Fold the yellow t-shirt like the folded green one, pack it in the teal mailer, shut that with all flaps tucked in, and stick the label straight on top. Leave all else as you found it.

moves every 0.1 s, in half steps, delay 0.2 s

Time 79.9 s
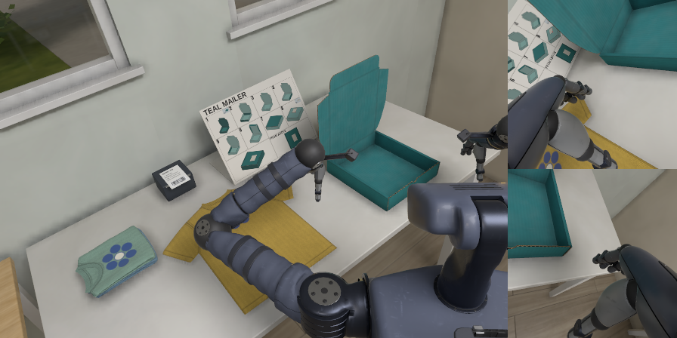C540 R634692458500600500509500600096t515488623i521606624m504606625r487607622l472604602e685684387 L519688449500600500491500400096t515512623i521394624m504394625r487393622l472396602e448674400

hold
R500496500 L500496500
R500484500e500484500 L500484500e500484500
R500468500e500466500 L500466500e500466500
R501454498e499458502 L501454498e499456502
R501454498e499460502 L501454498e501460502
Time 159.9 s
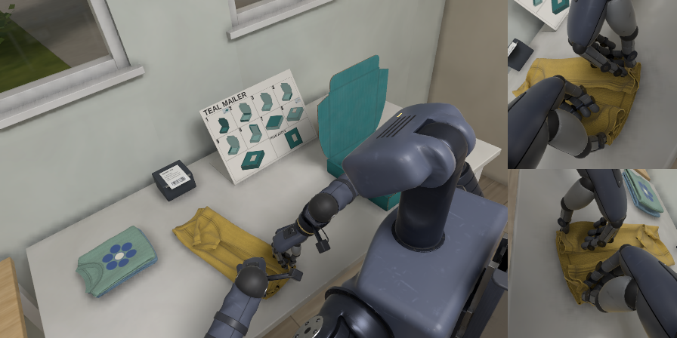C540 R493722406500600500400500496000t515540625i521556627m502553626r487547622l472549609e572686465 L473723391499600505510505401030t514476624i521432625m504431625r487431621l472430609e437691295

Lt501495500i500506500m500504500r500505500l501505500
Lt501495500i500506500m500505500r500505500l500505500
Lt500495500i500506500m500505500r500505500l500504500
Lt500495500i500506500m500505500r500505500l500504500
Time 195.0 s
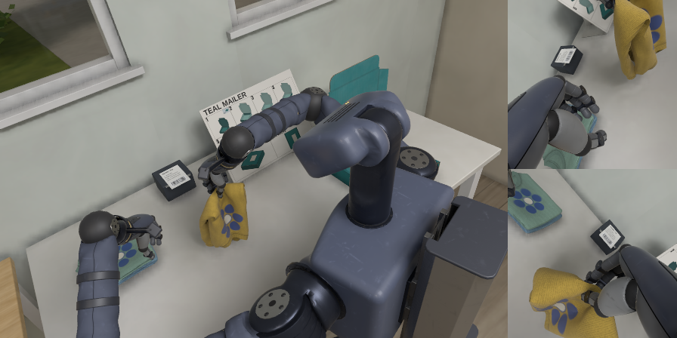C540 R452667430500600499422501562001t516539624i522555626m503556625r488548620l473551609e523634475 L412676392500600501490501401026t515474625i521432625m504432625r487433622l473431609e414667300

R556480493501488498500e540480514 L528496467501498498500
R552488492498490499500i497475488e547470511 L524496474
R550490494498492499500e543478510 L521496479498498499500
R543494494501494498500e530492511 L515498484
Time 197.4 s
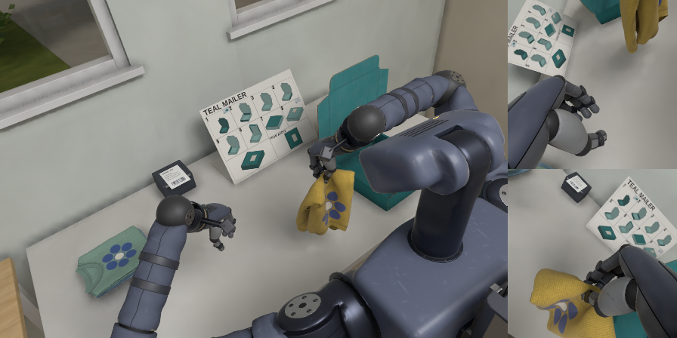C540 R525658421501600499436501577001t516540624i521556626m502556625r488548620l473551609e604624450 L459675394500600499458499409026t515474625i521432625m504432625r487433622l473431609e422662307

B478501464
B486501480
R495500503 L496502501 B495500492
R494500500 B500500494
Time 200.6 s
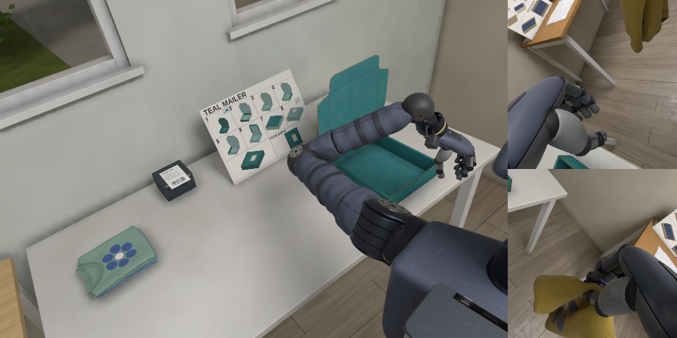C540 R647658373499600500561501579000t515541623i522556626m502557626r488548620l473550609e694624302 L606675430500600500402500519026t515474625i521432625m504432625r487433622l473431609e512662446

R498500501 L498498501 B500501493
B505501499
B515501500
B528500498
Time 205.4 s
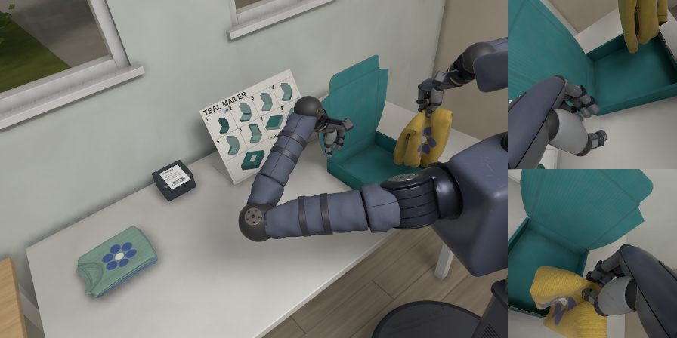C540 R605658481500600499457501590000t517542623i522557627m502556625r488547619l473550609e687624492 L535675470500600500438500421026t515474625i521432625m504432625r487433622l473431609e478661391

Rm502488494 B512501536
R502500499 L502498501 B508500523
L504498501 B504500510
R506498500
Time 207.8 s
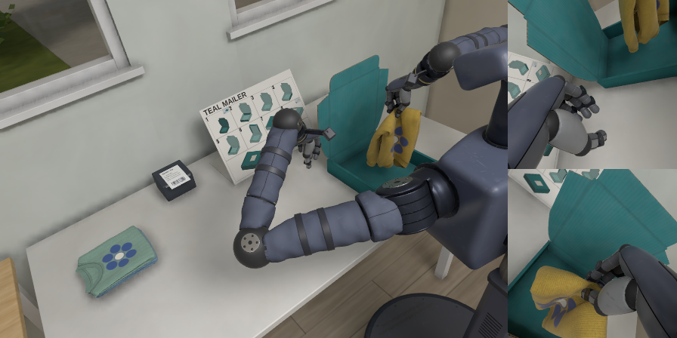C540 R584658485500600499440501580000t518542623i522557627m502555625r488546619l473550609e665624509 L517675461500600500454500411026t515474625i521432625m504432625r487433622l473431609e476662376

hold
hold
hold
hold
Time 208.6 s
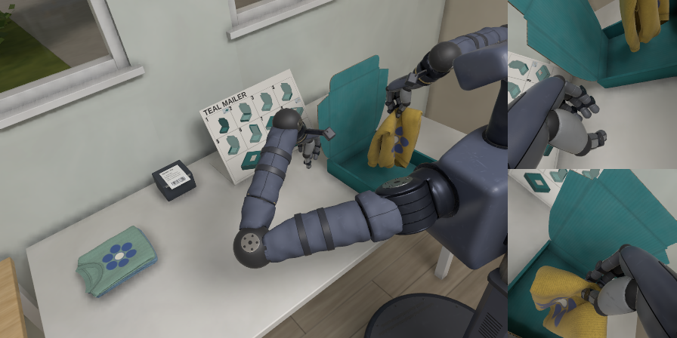C540 R584658485501600499440501580000t518542623i522557627m502555625r488546619l473550609e665624509 L517675461500600500454500411026t515474625i521432625m504432625r487433622l473431609e476662376

R529496465488502490500e515464485
R533496459486504490500e512472489
R534498454484504489500e506486495
R537502452484502489500e504490495
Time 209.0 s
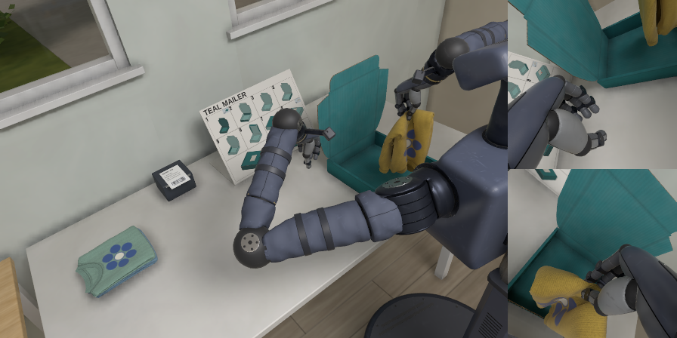C540 R591657477507599490442512581000t518542623i522557627m502555625r488546619l473550609e667619507 L517675462500600500454500411026t515474625i521432625m504432625r487433622l473431609e476662376

R542508448482500489500
R543514444481500486500
R531524457483500487500
R516536480484500489500
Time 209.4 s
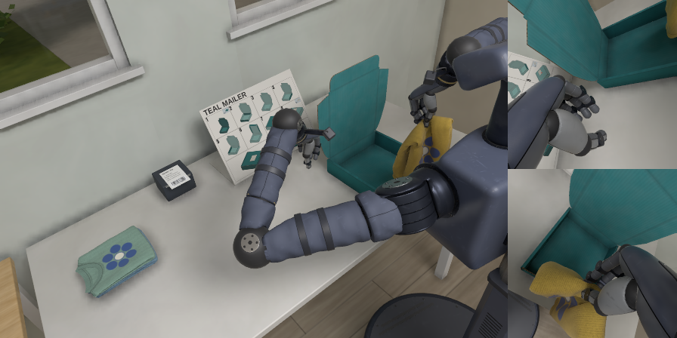C540 R600657465515596478445526579000t518542623i522557627m502555625r488546619l473550609e668617506 L517675461500600500454500411026t515474625i521432625m504432625r487433622l473431609e476662376

R499552502490500493500
R488560519495500496500
R477552535
R468540547501500502500
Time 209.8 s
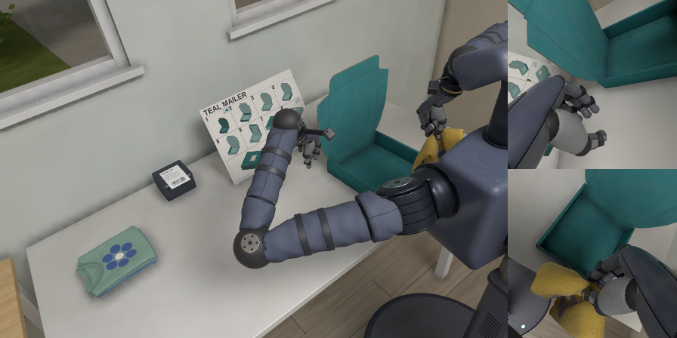C540 R604663459522592469448538576000t518542623i522557627m502555625r488546619l473550609e668621508 L517675461500600500454500411026t515474625i521432625m504432625r487433622l473431609e476662376

R464532552505500504500
R464532552507500504500
R467532549508500507500
R471532544508500507500
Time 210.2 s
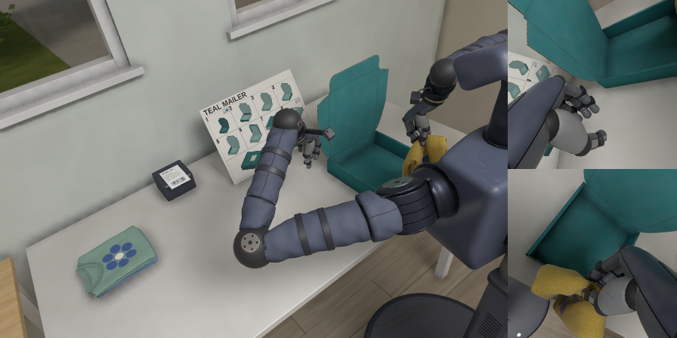C540 R598675469522592469448538576000t518542623i522557627m502555625r488546619l473550609e667629511 L517675461500600500454500411026t515474625i521432625m504432625r487433622l473431609e476662376

R474530540508500507500
R475528536508500507500
R478526533508500507500
R479524529507500504500
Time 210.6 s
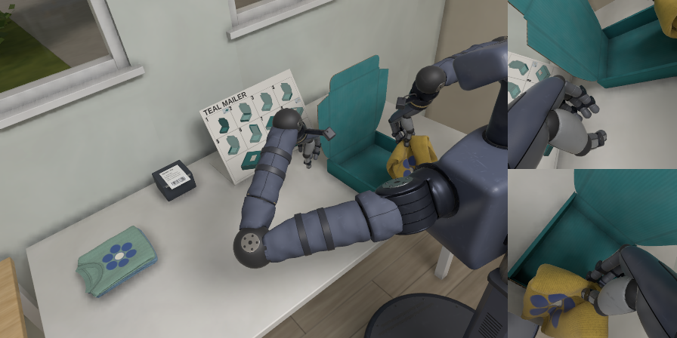C540 R591682479518595474446532578000t518542623i522557627m502555625r488546619l473550609e666635512 L517675461500600500454500411026t515474625i521432625m504432625r487433622l473431609e476662376

R483522524505500504500
R486518521505500504500
R492510512
hold
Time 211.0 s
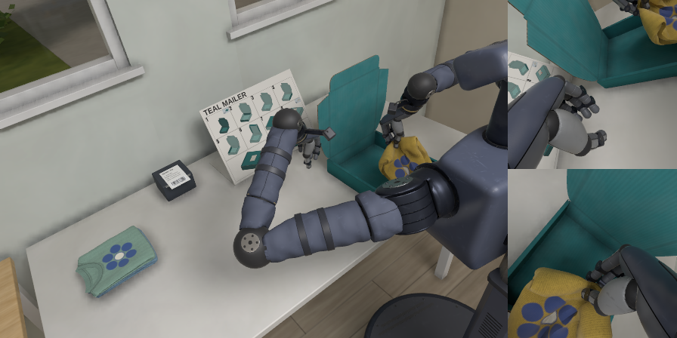C540 R586687485515596478445527579000t518542623i522557627m502555625r488546619l473550609e665639513 L517675461500600500454500411026t515474625i521432625m504432625r487433622l473431609e476662376

R500500500
hold
hold
hold
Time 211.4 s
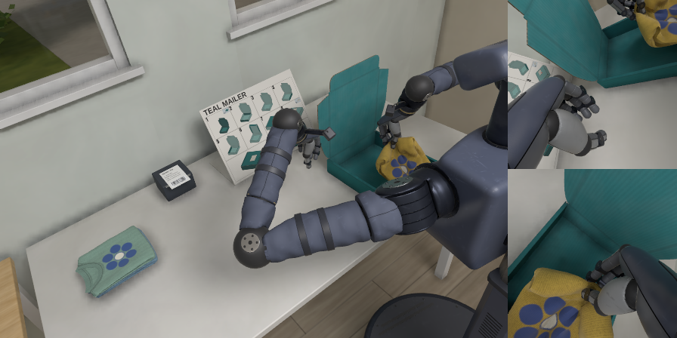C540 R585690488514597480445524580000t518542623i522557627m502555625r488546619l473550609e665640513 L517675461500600500454500411026t515474625i521432625m504432625r487433622l473431609e476662376

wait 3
R496506507501500502500
R490512514503500503500e500498500
R486518521505500504500e498506501
R481522528507500504500e495516503
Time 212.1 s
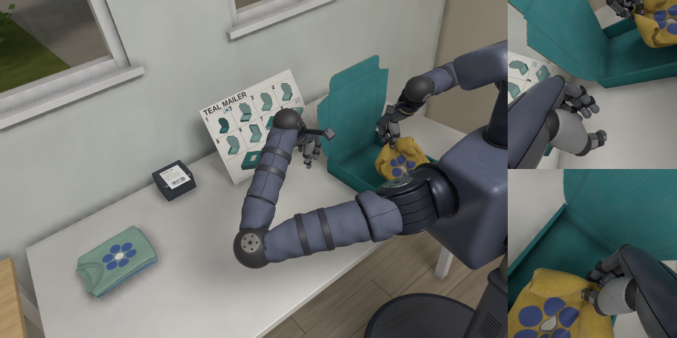C540 R584691489513597481444523580000t518542623i522557627m502555625r488546619l473550609e665640513 L517675461500600500454500411026t515474625i521432625m504432625r487433622l473431609e476662376

R478530531507500504500e493518502
R475532535507500506500e494516500
R472534538508500507500 Le499504502
R472534540510500507500
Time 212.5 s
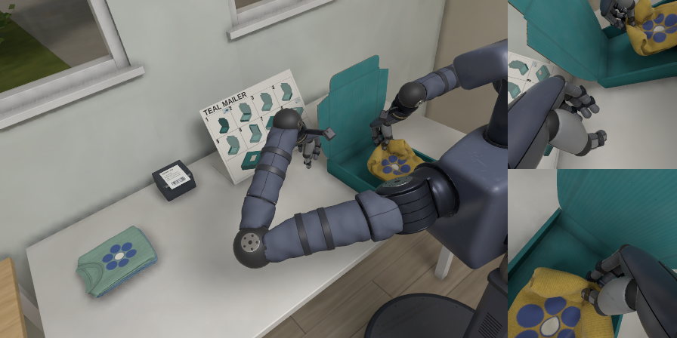C540 R579696495510598486444518581000t518542623i522557627m502555625r488546619l473550609e664642513 L517675461500600500454500411026t515474625i521432625m504432625r487433622l473431609e476661376

R475536536510500507500
R477536535510500507500
R478530533510500507500
R481526528508500507500
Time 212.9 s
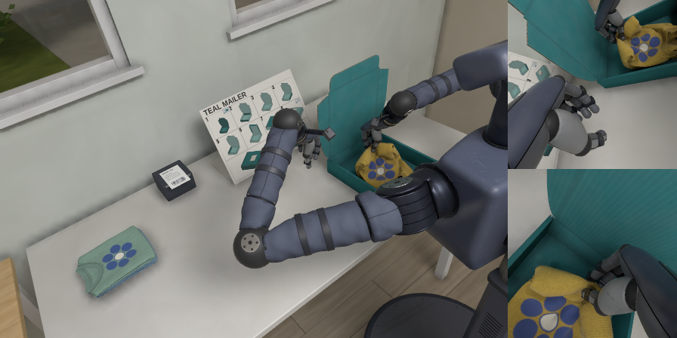C540 R573704504506600492443509582000t518543623i522557627m502555625r488546619l473550609e662647513 L517675461500600500454500411026t515474625i521432625m504432625r487433622l473431609e476662376

R486520521507502506500
R490516514505500504500
R495508509503500503500
hold
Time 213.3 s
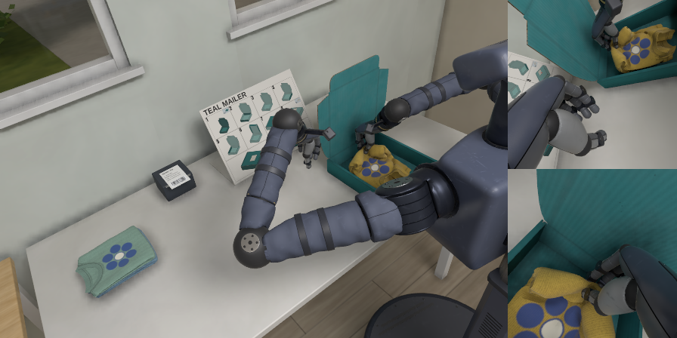C540 R569710510501600498443502582000t518543623i522557627m502555625r488546619l473550609e660651514 L517675461500600500454500411026t515474625i521432625m504432625r487433622l473431609e476662376

hold
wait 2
Rt503536478
R501498498499500498500t501526486i497481491m502494496r499505501l499505501
Rt499503497i498498497m502504499r499513502l499512501
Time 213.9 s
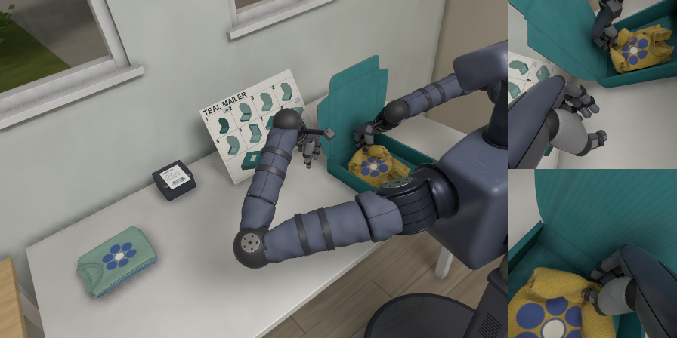C540 R569710510500600499443501582000t518543623i522557627m502555625r488546619l473550609e660652513 L517675461500600500454500411026t515474625i521432625m504432625r487433622l473431609e476662376

R500498500498500499500t498486501i500510499m501511500r500516502l499514500
R501500498498500499500t499482502i501509499m501510500r500511501l501513500
R501500498499500498500t498482502i501509499m500508500r500510501l500508500
R501498498499500498500t499493501i500503500m500503500l501505500
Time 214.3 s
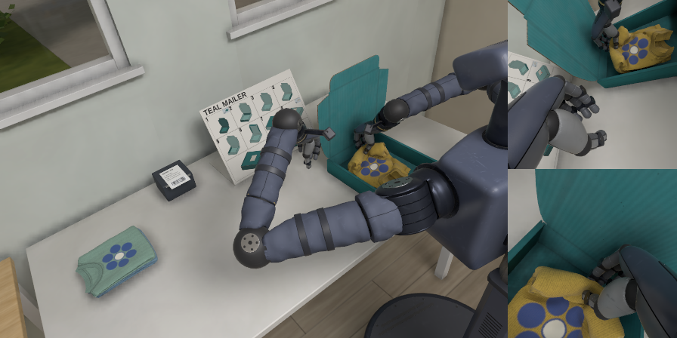C540 R569710510501600498443503582012t516536623i521563625m504563625r488560621l472563609e660652513 L517675461500600500454500411026t515474625i521432625m504432625r487433622l473431609e476662376

R502498501498500499500t500499500r500504500
R502498501498500499500t500502500i500499500m500499500
Ri500499500
R501498498t500501500
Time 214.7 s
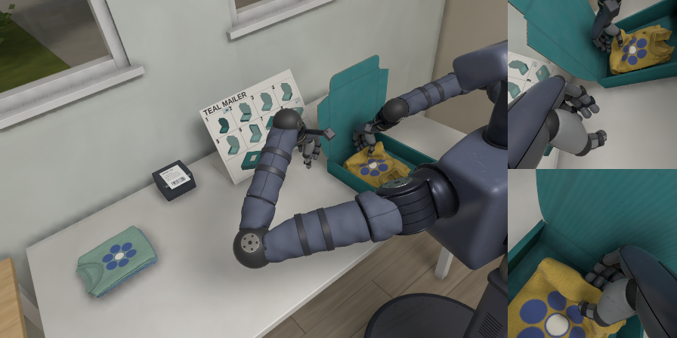C540 R569710510503600496443504582028t515525624i521568625m504568625r488568622l473570609e660651513 L517675461500600500454500411026t515474625i521432625m504432625r487433622l473431609e476662376

hold
hold
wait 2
R500490500498500499500
R501476498
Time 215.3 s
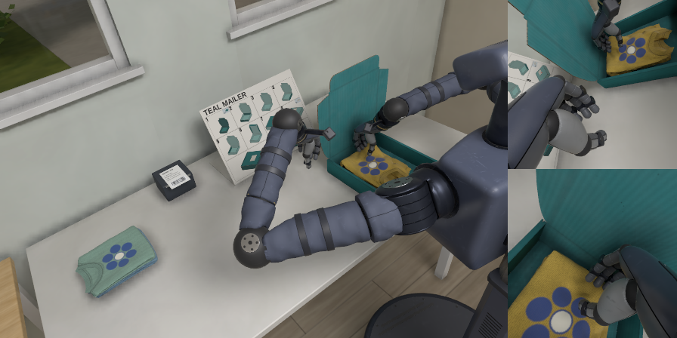C540 R569710510503600496443505582026t515526624i521568625m504568625r488568622l473570609e660651514 L517675461500600500454500411026t515474625i521432625m504432625r487433622l473431609e476662376

R502464499
R503460497502500501500
R504458493504500501500
R507460490505500504500e507472498
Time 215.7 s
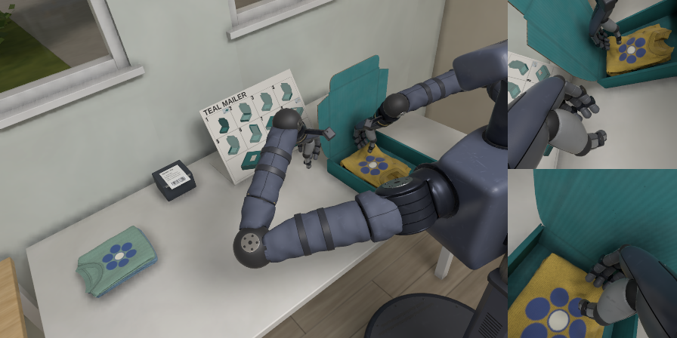C540 R569705509503600495443506582026t515526624i521568625m504567625r488568622l473570609e660649514 L517675461500600500454500411026t515474625i521432625m504432625r487433622l473431609e476662376

R507466490505500504500e509476498 Le501500502
R507472492
R504484495502500501500
hold
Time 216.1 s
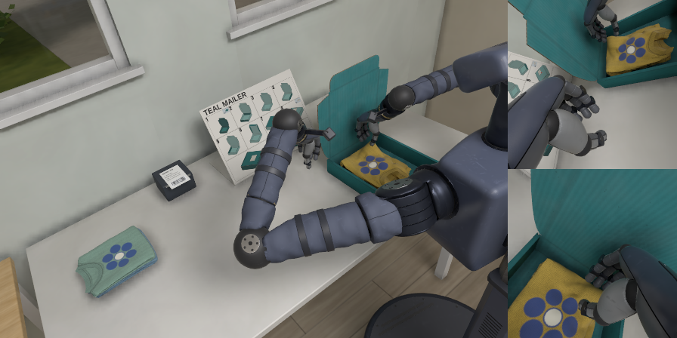C540 R571696508501600499443501582026t515526624i521568625m504567625r488568622l473570609e662644513 L517675461500600500454500411026t515474625i521432625m504432625r487433622l473431609e476662376

hold
hold
R510508493t500491500i500508500m500508500r500508500l500509500
R521516483i500509500m500509500r500509500
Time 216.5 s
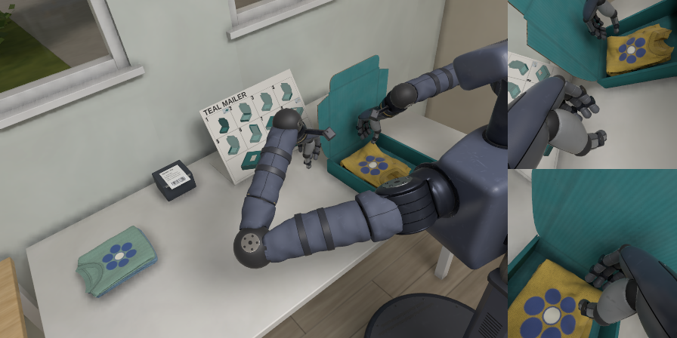C540 R571695507501600500443500582026t515526624i521568625m504567625r488568622l473570609e662643513 L517675461500600500454500411026t515474625i521432625m504432625r487433622l473431609e476662376

R531526478
R534534475
R533540474499500502500
R530544475
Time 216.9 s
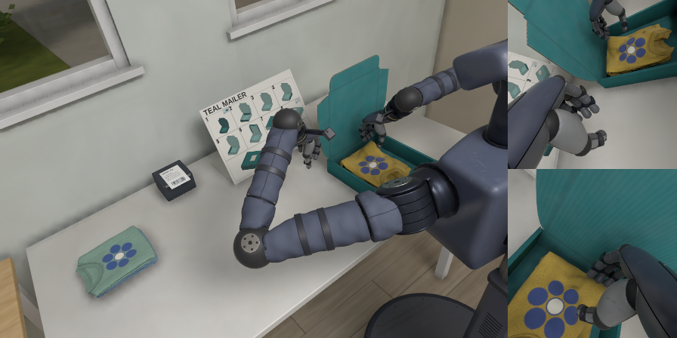C540 R574697505501600500443500582041t515519624i521575625m504575625r488576622l473578609e665645513 L517675461500600500454500411026t515474625i521432625m504432625r487433622l473431609e476662376

R527546479
R522544481e513518499
R515538485
R509532490
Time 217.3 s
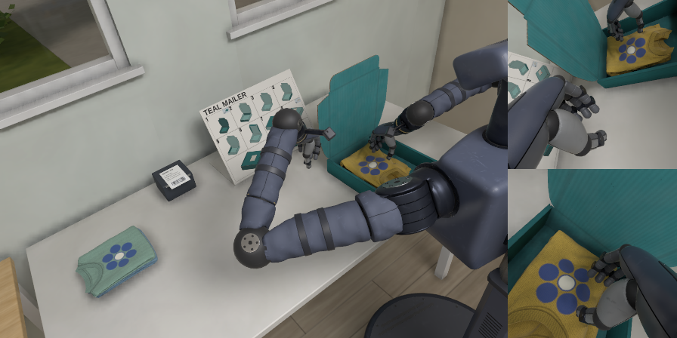C540 R582707499500600500443500582044t515517624i521576625m504576625r488577622l473579609e669651513 L517675461500600500454500411026t515474625i521432625m504432625r487433622l473431609e476662376

R506518495
hold
R500500500
hold
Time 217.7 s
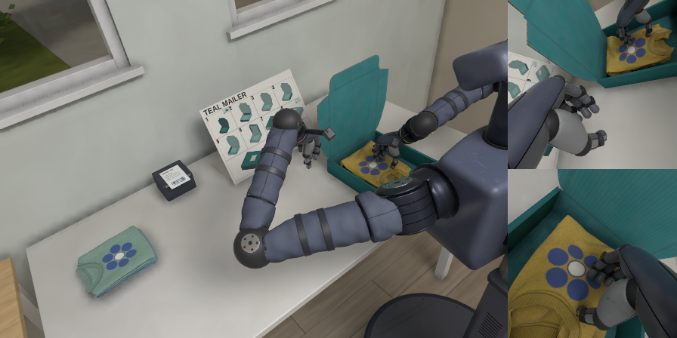C540 R584714496500600500443500582044t515517624i521576625m504576625r488577622l473579609e670654513 L517675461500600500454500411026t515474625i521432625m504432625r487433622l473431609e476662376

hold
R500504500
R500508500
R500512500
R500512500
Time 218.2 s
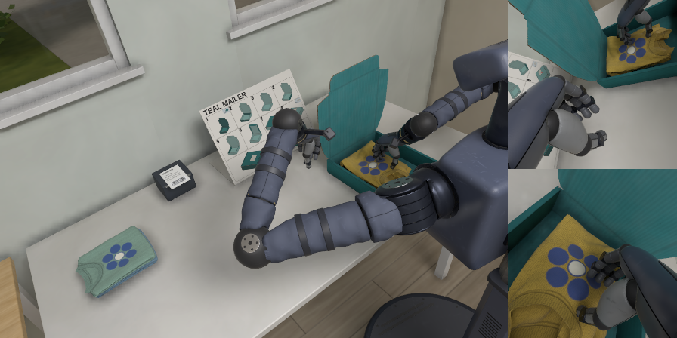C540 R584715496500600500443500582044t515517624i521576625m504576625r488577622l473579609e670655513 L517675461500600500454500411026t515474625i521432625m504432625r487433622l473431609e476662376

R500512500
R500510500
R501510498
R501512498
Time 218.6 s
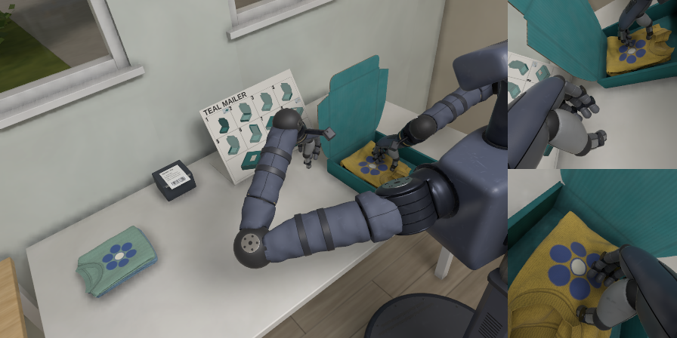C540 R584717496500600500443500582044t515517624i521576625m504576625r488577622l473579609e670656513 L517675461500600500454500411026t515474625i521432625m504432625r487433622l473431609e476662376

R500512500
R500512500
hold
hold
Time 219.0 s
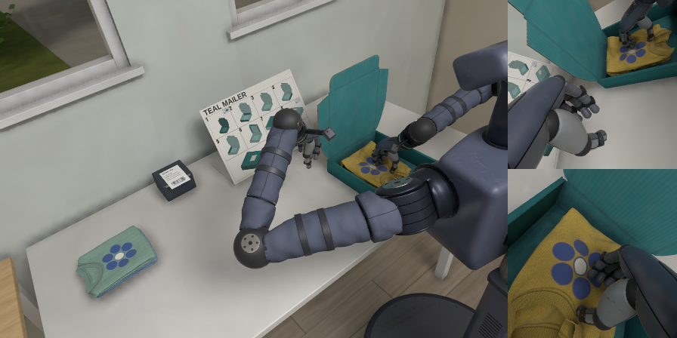C540 R584719496500600500443500582044t515518624i521576625m504576625r488577622l473579609e670658513 L517675461500600500454500411026t515474625i521432625m504432625r487433622l473431609e476662376

R500502500501500498500
Rm500500501
hold
R502500501t501499500
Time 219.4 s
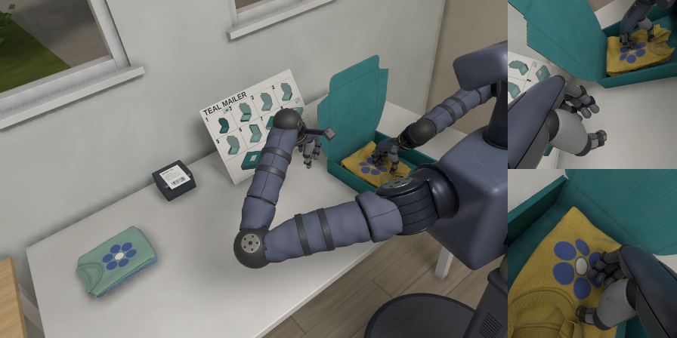C540 R584720496500600500443500582044t515518624i521576625m504576625r488577622l473579609e670658512 L517675461500600500454500411026t515474625i521432625m504432625r487433622l473431609e476662376

R502490501
R502476501
R500462500
R500450500e503464503
R499442502t499500500m500500499
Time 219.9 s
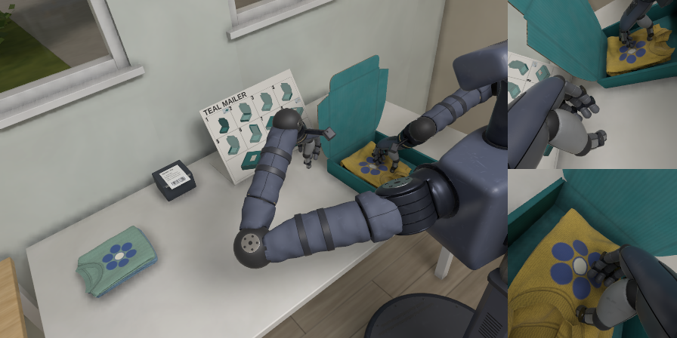C540 R584718496500600500443500582044t516517624i521576625m504576626r488577622l473579609e670657513 L517675461500600500454500411026t515474625i521432625m504432625r487433622l473431609e476662376

R495440503
R490442505499500502500
R488446507
R488454507
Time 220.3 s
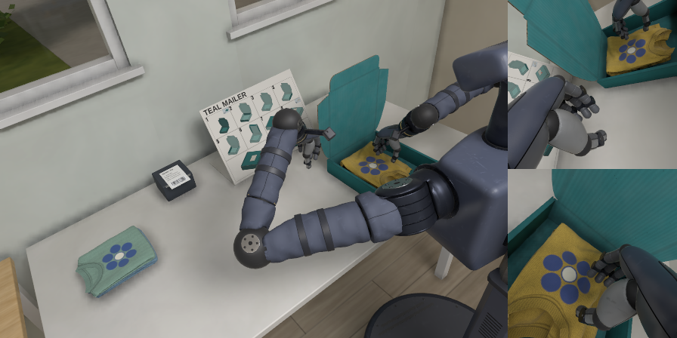C540 R584706497500600500443500582044t515517624i521576625m504576625r488577622l473579609e670649513 L517675461500600500454500411026t515474625i521432625m504432625r487433622l473431609e476662376

R490464507
R493480504e494480498
Re496488499 Le500494494
hold
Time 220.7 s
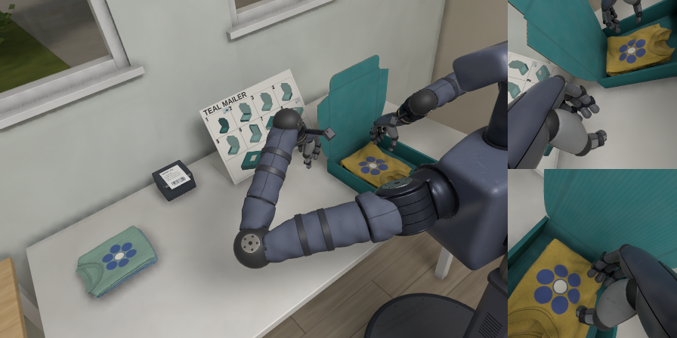C540 R581695498500600500443500582044t515517624i521576625m504576625r488577622l473579609e669644513 L517675461500600500454500411026t515474625i521432625m504432625r487433622l473431609e476662376

hold
hold
hold
R500486500t500505500i500495500m500496500r500495500l500496500
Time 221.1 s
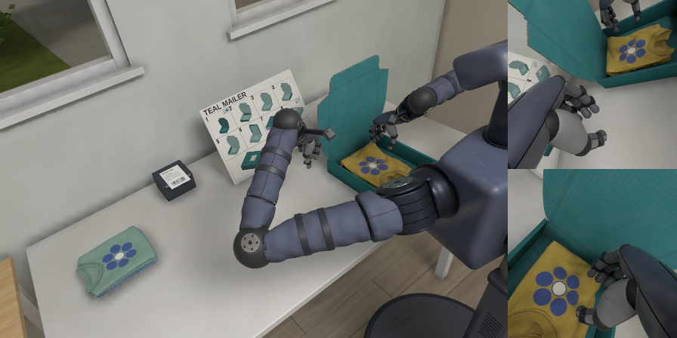C540 R581695498500600500443500582044t515517624i521576625m504576625r488577622l473579609e669643513 L517675461500600500454500411026t515474625i521432625m504432625r487433622l473431609e476662376

R500472500502500501500
R500464500t500505500i500495500m500496500r500495500l500496500
R498460499502500501500t500501500i500499500m500499500r500497500l500496500
R498454499502500501500t501509498i500495499m500498500
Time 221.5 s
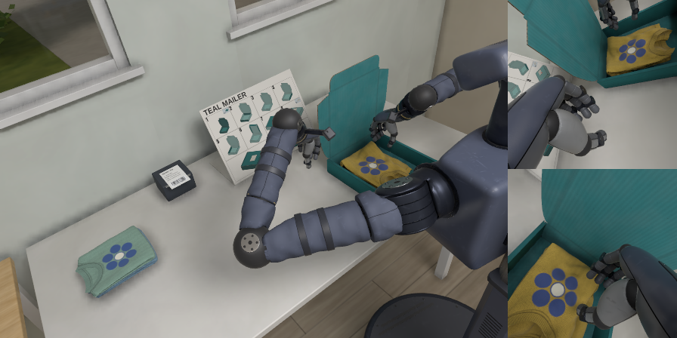C540 R581692498499600500443499582038t515520624i521573625m504573625r488573622l473576609e669641513 L517675461500600500454500411026t515474625i521432625m504432625r487433622l473431609e476662376

R498450499502500501500t500502500i500498500m500497500
R498446501504500501500t501508499i500495500m500498500
R497440503t500498501i500501501
R497438503501500502500e502464492
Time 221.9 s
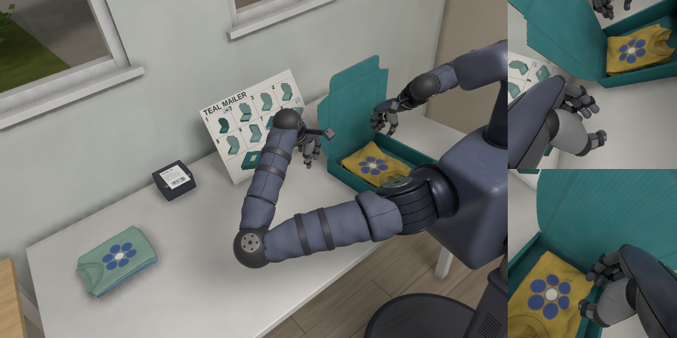C540 R580683498499600502443498582029t515526624i521569625m504571625r488570622l473572609e668636512 L517675461500600500454500411026t515474625i521432625m504432625r487433622l473431609e476662376

R497434503503500503500i500502500e503460490
R495430503
R494430505504500501500
R492426506505500504500
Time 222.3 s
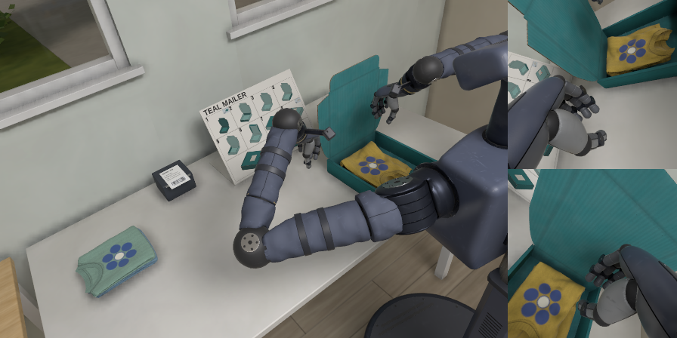C540 R579668499497600504443495582029t515525624i521569626m504570625r488570622l473572609e669629510 L517675461500600500454500411026t515474625i521432625m504432625r487433622l473431609e476662376

R491424508505500504500
R488420511505500504500
R487418515505500504500e492460485
R484420520507500504500
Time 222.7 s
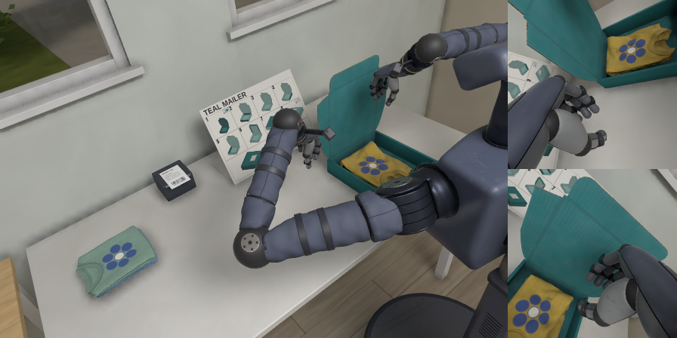C540 R578654501495600507443491582030t515525624i521569625m504570625r488570622l473572609e667621508 L517675461500600500454500411026t515474625i521432625m504432625r487433622l473431609e476662376

R481426524507500504500
R478440525507500504500
R475452528507500504500
R470462539505500504500
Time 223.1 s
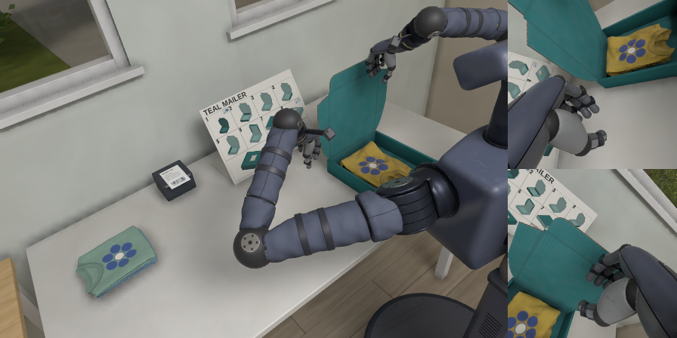C540 R575636504493599512444486581030t515525624i521569625m504570625r488570622l473572609e665614505 L517675461500600500454500411026t515474625i521432625m504432625r487433622l473431609e476661376

R463472548503500503500
R463482550503500503500
R466492544505500504500
R475514535503500503500e489508503
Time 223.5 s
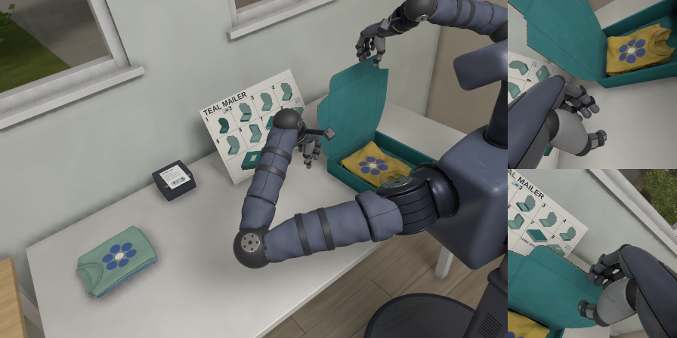C540 R568626512490598515444482581030t515525624i521569625m504570625r488570622l473572609e659612504 L517675461500600500454500411026t515474625i521432625m504432625r487433622l473431609e476661376

R485536525e498516508
R492542514e502520509
R496540507
R499534502
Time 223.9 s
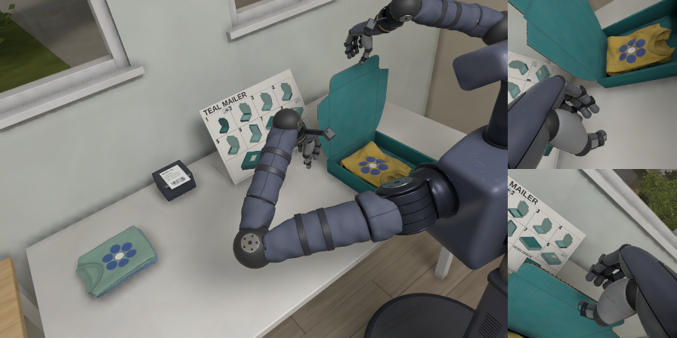C540 R561626521489598517444479580030t515525624i521569625m504570625r488570622l473572609e656614505 L517675461500600500454500411026t515474625i521432625m504432625r487433622l473431609e476662376

R500530500
R500516500
R500506500
hold
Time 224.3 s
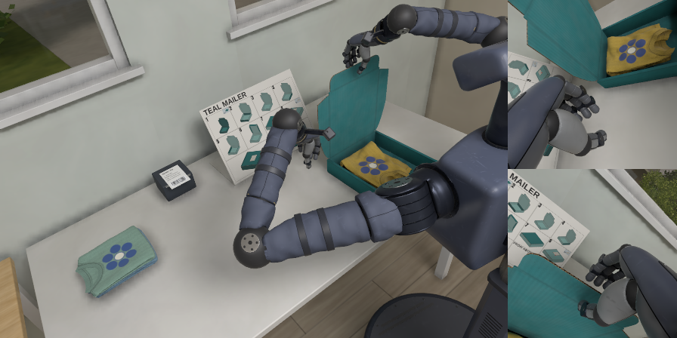C540 R560636523488598518444479580030t515525624i521569625m504570625r488570622l473572609e657617507 L517675461500600500454500411026t515474625i521432625m504432625r487433622l473431609e476662376

hold
Rt500504500i500496500m500497500r500496500l500496500
Rt500505500i500495500m500496500r500495500l500495500
Rt500505500i500495500m500496500r500495500l500495500
